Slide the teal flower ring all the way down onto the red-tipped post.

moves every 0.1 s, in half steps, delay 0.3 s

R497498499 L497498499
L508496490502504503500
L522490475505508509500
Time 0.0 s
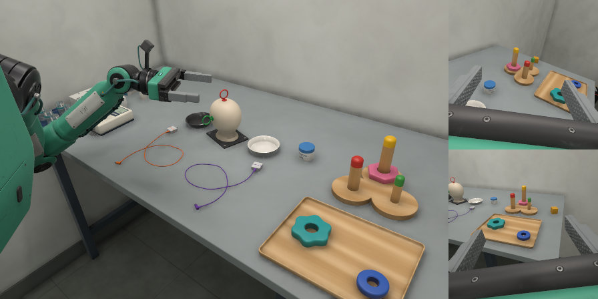C533 R535594293537506593592483464110e433637239 L481588458597510479479500402110e350633465

L540488454511514514500
L556488438514520519500
L563492431515522521500
L564500428515524521500
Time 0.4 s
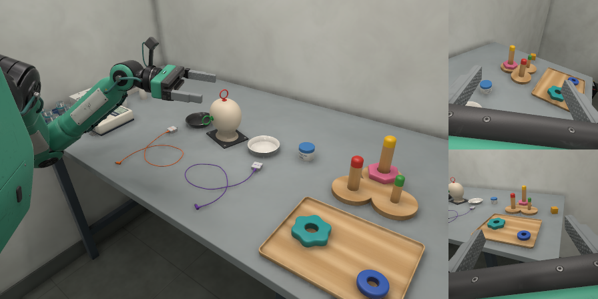C533 R535594293537506593592483464110e433637239 L486586452595517474473503404110e358630473

L561508428515524524500
L560514429515524524500e609392574
L555522436515522521500e602404552
L548526445514518519500e604468509
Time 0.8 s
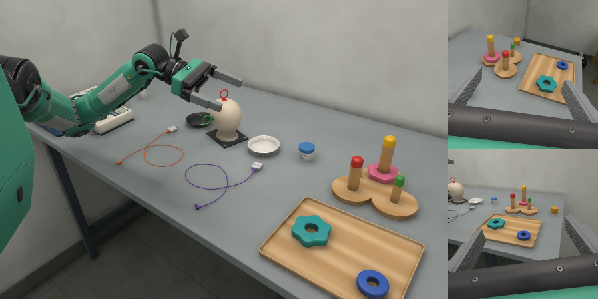C533 R535594293537507593592483464110e433637239 L501587437585536461456507411110e382613493

L545530447513518518500e608518474
L550536439512522520500e614528461
L551544438514524522500
L550552439516524523500
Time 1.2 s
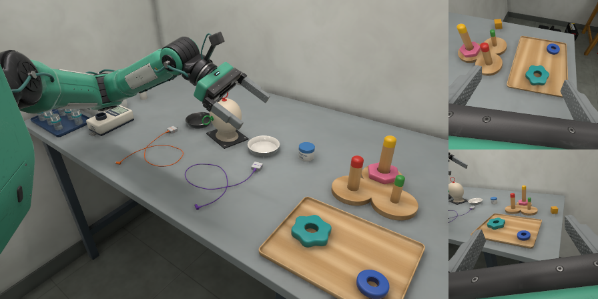C533 R535594293537507593592483464110e433637239 L513593424572552454442509419110e404604496

L546558441516524523500
R497498499 L543562443515522521500
L539566448515522521500
L536572455514520519500
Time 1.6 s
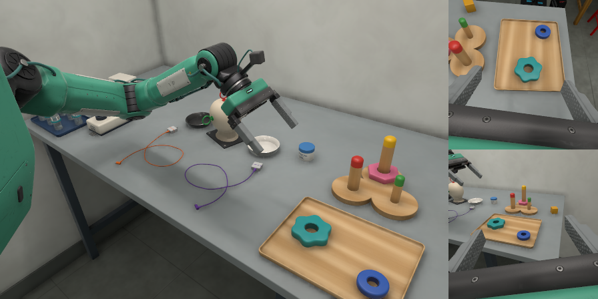C533 R535594293537507593592483464110e433637239 L524605411552569450427506432110e427608486

L532574460511514514500
L526570466
L519560474501502502500
L511548484
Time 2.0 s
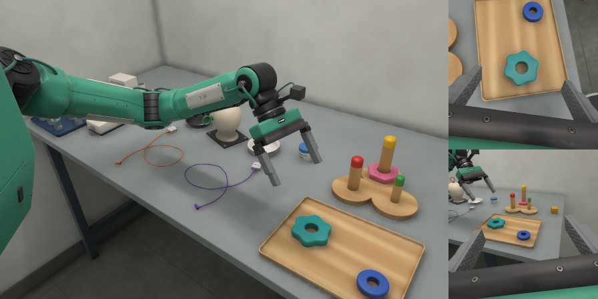C533 R535594293537507593592483464110e433637239 L533621400533580451417500444110e442610475

L507534489
L501516495
L499502498
hold
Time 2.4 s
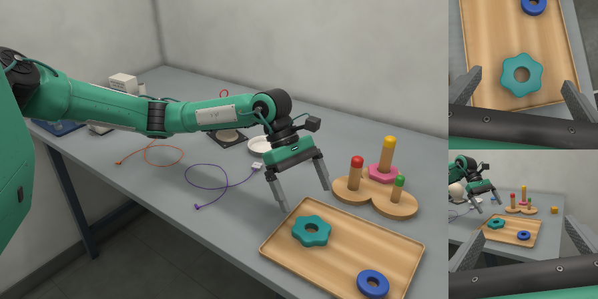C533 R535594293537506593592483464110e433637239 L536632396532581451416500445110e443614470

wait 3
L497496502
hold
hold
L497498499
hold
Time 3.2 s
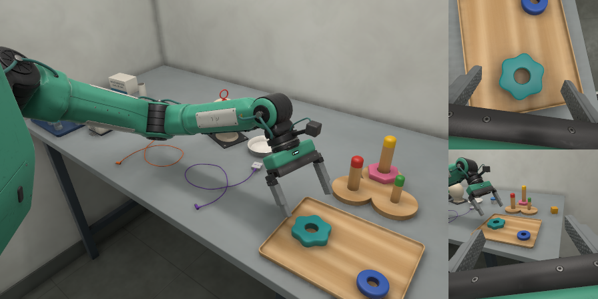C533 R535594293537506593592483464110e433637239 L536633396532581451417500445110e443614470

hold
L500516496
L501544490e494524483
L503558486
L505558485
L504544488
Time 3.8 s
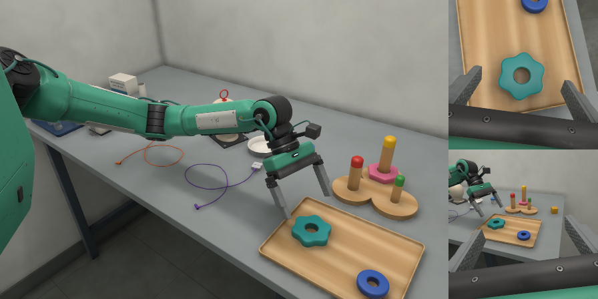C533 R535594293537506593592483464110e433637239 L536637395532581451417500445110e442617469

L502530492
L501518495
hold
hold
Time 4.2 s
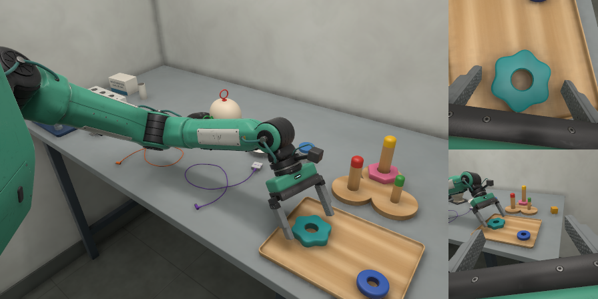C533 R535594293537506593592483464110e433637239 L538648392532581451417500445110e441621465

L498496501500498500460
L498496501500498500460
L498498501500500500460
L498498501500500500471
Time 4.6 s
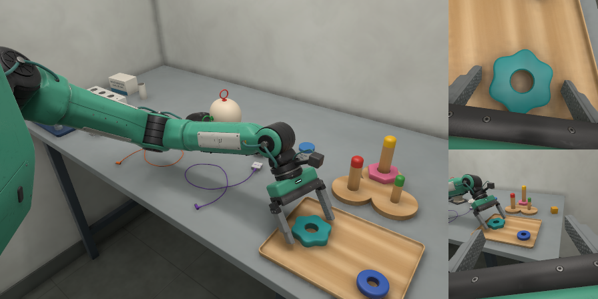C533 R535594293537506593592483464110e433637239 L538649392532581451417500444106e441621465

hold
L498490501
L498474501
L501456502499496498500
L503446505500488500500
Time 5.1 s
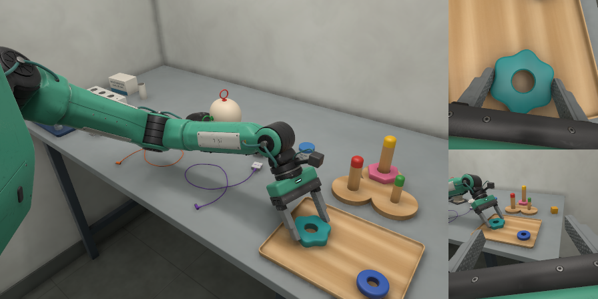C533 R535594293537506593592483464110e433637239 L538649392532581451417500444079e441621465

L510434513500478500500
L517424520500470500500
L525426529500466500500
L534430536500466500500
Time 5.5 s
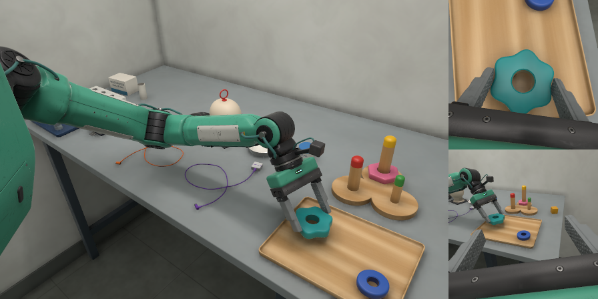C533 R535594293537506593592483464110e433637239 L539639393536581454421500439079e444617467

L540440543500466500500
L546448552499466498500
L551460558499466498500e522484489
L554470561502466499500e524486485
